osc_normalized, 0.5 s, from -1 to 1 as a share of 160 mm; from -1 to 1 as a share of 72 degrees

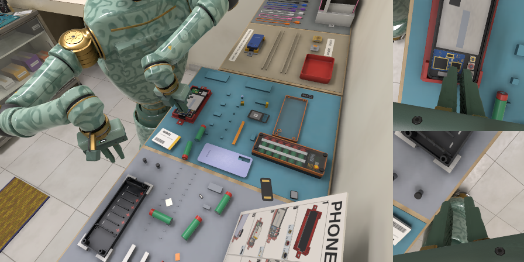R 483 -316 71, 0 1 -100, -20 -98 -1, 17. L 419 -43 44, -1 28 -96, 88 46 13, 6. Base. Camera 941 -293 610, -56 31 -77, 57 81 -9

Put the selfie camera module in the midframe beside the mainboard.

[0.000, 0.000, 0.000, 0.000, 0.000, 0.000, 0.69, 0.001, -0.003, -0.019, -0.002, 0.003, 0.005, 0.89, 0.000, 0.000, 0.000]
